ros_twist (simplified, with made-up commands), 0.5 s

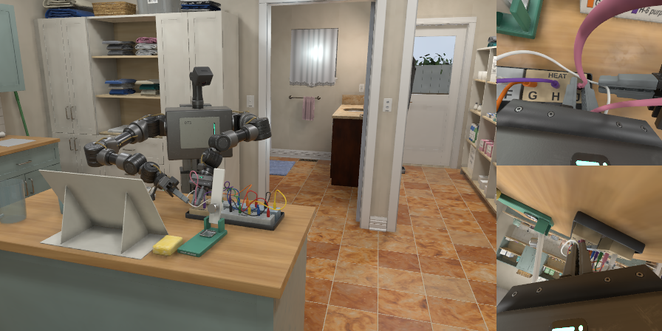R 646 -117 70, 55 69 -47, -79 23 -57, 3. L 666 -77 61, 48 -40 -78, -65 -76 -1, 11. Base. Camera 2258 -195 631, -95 20 -25, 21 98 0

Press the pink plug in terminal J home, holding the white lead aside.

right_twist: {linear: {x: 0.000, y: 0.000, z: 0.000}, angular: {x: 0.00, y: 0.00, z: 0.00}}
right_gripper: {position: 0.018}
left_twist: {linear: {x: 0.005, y: -0.001, z: 0.012}, angular: {x: 0.00, y: -0.01, z: 0.01}}
left_gripper: {position: 0.001}
cmd_vel: {linear: {x: 0.000, y: 0.000}, angular: {z: 0.000}}
